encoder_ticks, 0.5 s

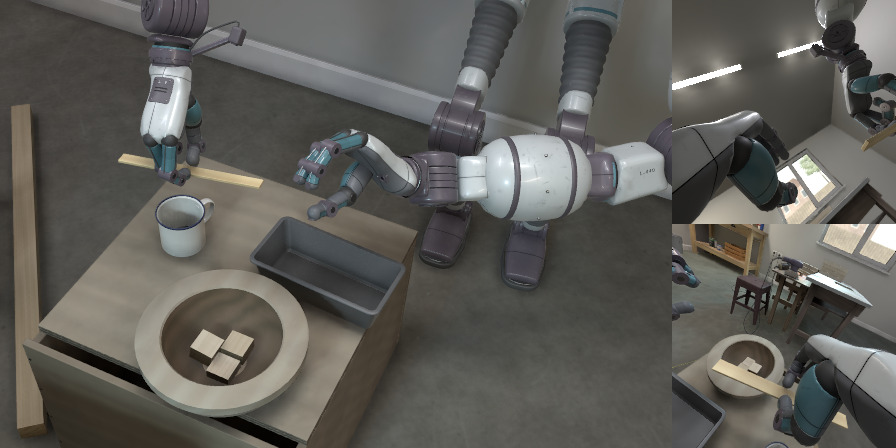R joints -15 89 22 117 50 -28 53, 602 -469 598, 0 18 -98, 100 -3 0, 5, tips 23 38 134, 27 72 135, 8 56 79. L joints 55 14 -66 97 -117 -41 113, 646 -245 670, 90 -42 -9, 3 26 -97, 40, tips 22 -27 153, 30 -88 155, 6 -88 154. Torso joints 241. Camera 1464 14 1483, -68 -18 -71, -31 95 5
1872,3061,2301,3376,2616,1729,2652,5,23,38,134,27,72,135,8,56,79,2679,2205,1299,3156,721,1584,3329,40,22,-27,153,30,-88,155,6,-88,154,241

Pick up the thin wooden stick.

1791,3233,2375,3368,2534,1739,2948,0,26,53,127,29,60,129,8,56,80,2688,2187,1297,3135,722,1584,3330,40,22,-28,153,30,-88,155,6,-88,154,241
